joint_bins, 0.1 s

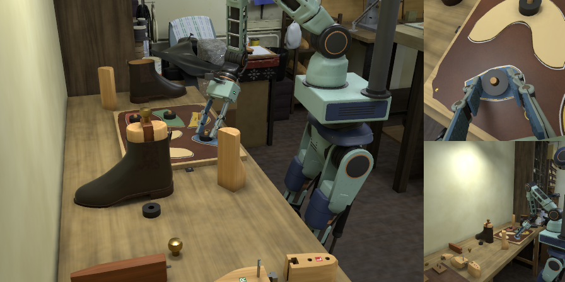R joints 2 43 -28 137 103 55 13, 426 -29 54, 43 44 -79, 71 -71 0, 46. Torso joints 436. Base. Camera 607 1340 658, -13 -90 -42, -99 14 0

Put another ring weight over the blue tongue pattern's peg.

128 128 128 128 128 128 127 133 128 128 128 128
